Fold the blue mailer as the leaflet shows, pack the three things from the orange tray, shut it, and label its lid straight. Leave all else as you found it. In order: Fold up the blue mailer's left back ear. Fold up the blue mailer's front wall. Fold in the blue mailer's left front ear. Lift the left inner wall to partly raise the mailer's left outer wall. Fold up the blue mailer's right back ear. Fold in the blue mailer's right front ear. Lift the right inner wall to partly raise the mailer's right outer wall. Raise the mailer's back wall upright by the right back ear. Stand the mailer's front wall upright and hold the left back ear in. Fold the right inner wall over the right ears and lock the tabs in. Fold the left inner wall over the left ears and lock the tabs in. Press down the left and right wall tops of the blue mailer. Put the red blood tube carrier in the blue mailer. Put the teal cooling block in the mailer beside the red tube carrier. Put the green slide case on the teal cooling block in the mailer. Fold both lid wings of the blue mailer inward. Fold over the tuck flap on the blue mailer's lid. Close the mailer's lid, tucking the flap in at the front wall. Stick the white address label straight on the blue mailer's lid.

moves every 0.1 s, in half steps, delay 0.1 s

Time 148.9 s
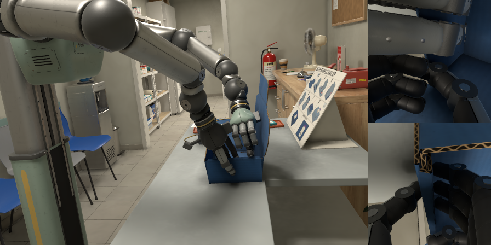C512 R526581466539592505512490599008t500485645i523511646m500511646r477511645e466480404 L540574465502572431530565570000t500490639i523489608m500489608r477489609e501487571

Rt500499499i500502499m500502499r500502499 Lt500530513
Lt500532513
Rm500501500r500501500 Lt500533514
Lt500533513
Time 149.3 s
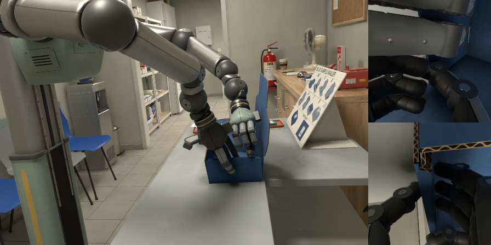C512 R526581466539592504512490599011t500484644i523514646m500514646r477513645e466480404 L540574465501572431530566569000t500491640i523489608m500489608r477489609e501487571

Lt500535513
Lt500537513
Lt500538513
Ri500498500 Lt500539513
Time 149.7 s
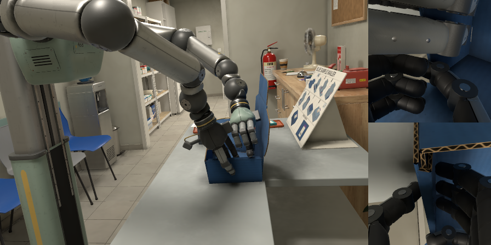C512 R526581466539592504512490599012t500484644i523515646m500514646r477514645e466480404 L540573465501572431530566569000t500492641i523489608m500489608r477489609e501487571

hold
hold
Rr500499500
R504502498i500498499
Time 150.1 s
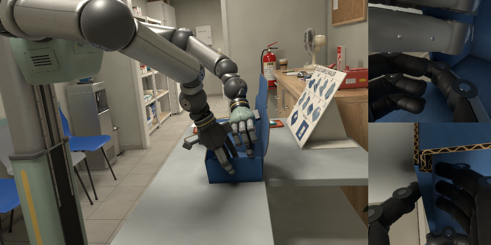C512 R526581466539592504512490599012t500484644i523514646m500514646r477514645e466480404 L540572464501572431530566569000t500495643i523489608m500489608r477489609e501486572

hold
R503502497
hold
Ri500498500
Lt500536511
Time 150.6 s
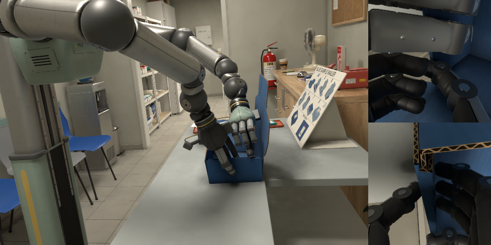C512 R526582465539592504512490599012t500484644i523514646m500514646r477513646e466480404 L540572465501572431530566569000t500495644i523489608m500489608r477489609e501486572

Rt500501501i500502501m500497500r500502501
Rt500503501m500495500 L499532507t500535510
Rm500499500r500502501 L499530507
Rt500504500m500500499
Rt500504499i500498500m500496499r500498500 Lt500534510
Rt500514493i500492497m500489496r500492497
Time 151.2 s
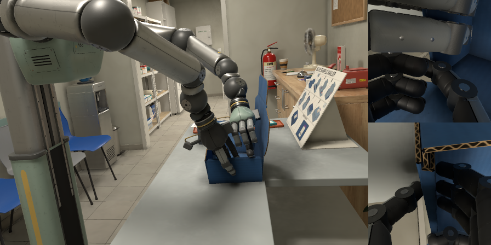C512 R526582465539592504512490599010t500486645i523516647m500514647r477515647e466480404 L540572465501572431530566569000t500495643i523489608m500489608r477489609e501486572

Rt500524486i500485494m500482493r500486494 Lt500533510
Rt500527483i500484493m500480491r500484493 Lt500532510
Ri500486494m500481492 Lt500532510
Rt500525485i500489496
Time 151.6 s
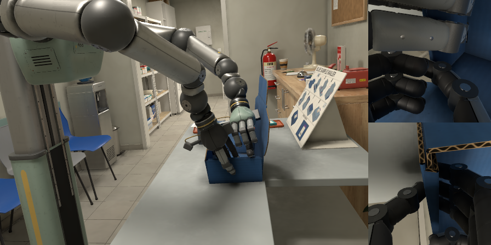C512 R526582465539592504512491599003t500490643i523511645m500511646r477512645e466481404 L540572465501572431530566569000t500495643i523489608m500489608r477489609e501486572

hold
R499496503
hold
R499496503
hold
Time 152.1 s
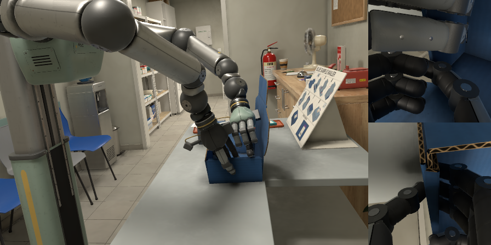C512 R526582465539592504512490599003t500490643i523511645m500511646r477512645e466481404 L540573465501572431530566569000t500495642i523489608m500489608r477489609e501486572

Lt500533511
Rt500520489i500490496m500486494r500489496
Rt500508496i500496498m500495498r500496498 L498530505
Rt500499500i500501500m500501500r500501500 L498534505
hold
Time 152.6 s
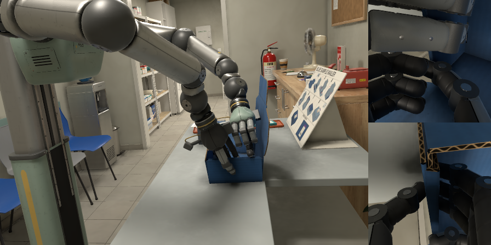C512 R526582465539592504512490599005t500489644i523511645m500511646r477512646e466480404 L540573465501572431530566569000t500495642i523489608m500489608r477489609e501486572

Ri500501500m500501500r500501500
Rt500500499i500501500m500501500r500501500
Rt500500499i500502500m500501500r500502500
Ri500501500
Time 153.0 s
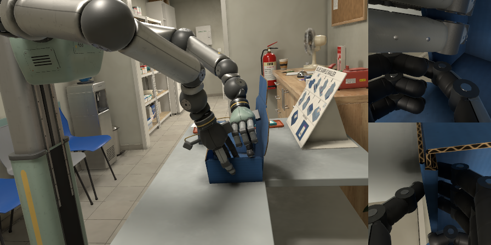C512 R526581465539592504512490599009t500487644i523513646m500513647r477513646e466480404 L540573465502572431530566569000t500495642i523489608m500489608r477489609e501486572

Rr500500499
Ri500499500r500499500
Rt500501499
Lt500534511
R501502497
hold
